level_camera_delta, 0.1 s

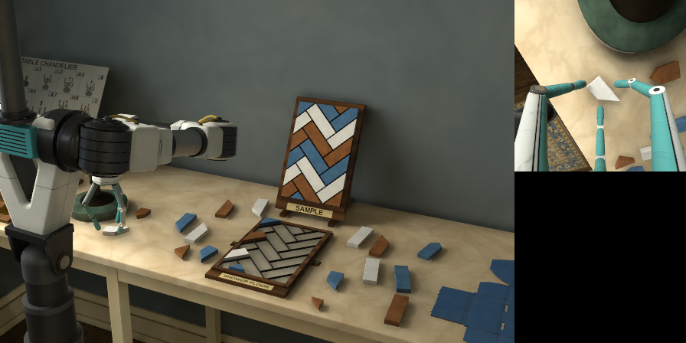R -431 889 1723, 0 100 0, 97 0 26, 63, tips 0 -38 199, 33 19 199, -33 19 199. Base. Camera 916, 0 38 92, 100 0 0

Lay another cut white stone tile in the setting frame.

R500512502500501500478t500512500i490494500m510494500 B500500500
